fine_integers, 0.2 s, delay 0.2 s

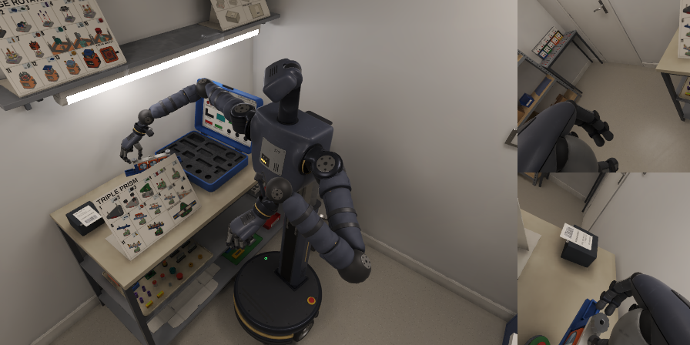R 420 -643 209, -1 0 -100, 98 -18 -1, 34, tips 15 23 124, 23 71 125, 6 72 125, -10 40 66, -21 39 59. L 437 202 389, -1 0 -100, -94 34 1, 21, tips 15 -29 125, 24 -65 125, 7 -65 125, -10 -41 66, -21 -39 60. Base. Camera 838 694 1192, -53 -56 -64, -74 67 2
42018,-64339,20904,-24067,-20081,61,3366,1460,2273,12437,2345,7101,12498,575,7176,12510,-1000,4032,6605,-2120,3879,5925,43737,20231,38900,18001,-25703,-64,2144,1475,-2889,12466,2392,-6518,12546,676,-6548,12500,-978,-4071,6572,-2106,-3931,5953,0,0,0

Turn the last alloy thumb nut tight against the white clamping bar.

41930,-64544,20882,-17543,-25978,90,3113,1460,2573,12437,2345,7001,12498,675,6976,12510,-1004,4037,6625,-2146,3920,5849,43744,20220,38910,18005,-25704,-67,2154,1461,-2843,12488,2406,-6562,12583,677,-6534,12493,-980,-4071,6573,-2169,-3939,5898,0,-2,2
